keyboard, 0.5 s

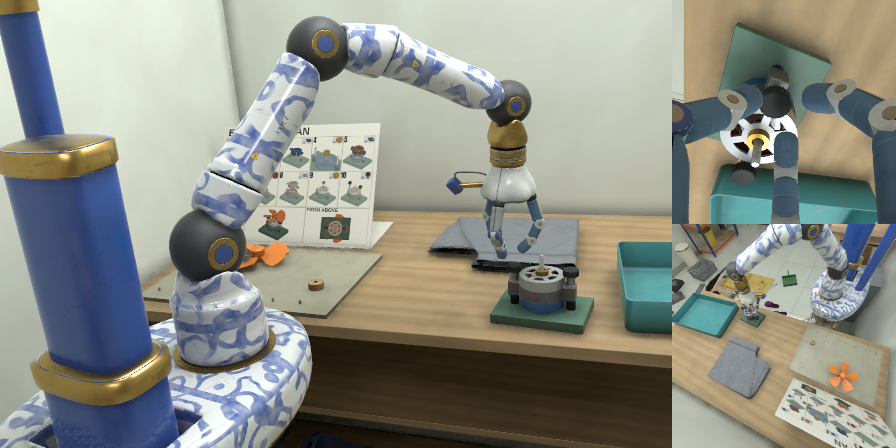R 254 469 1185, -2 100 2, 58 0 81, 32, tips 0 -25 146, 21 10 145, -20 13 146. Base. Camera 595, -3 32 95, 99 10 0

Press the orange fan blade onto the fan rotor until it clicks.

> a65 r24 w46 i15 j11 z8 index 0 1 0 middle -1 -1 1
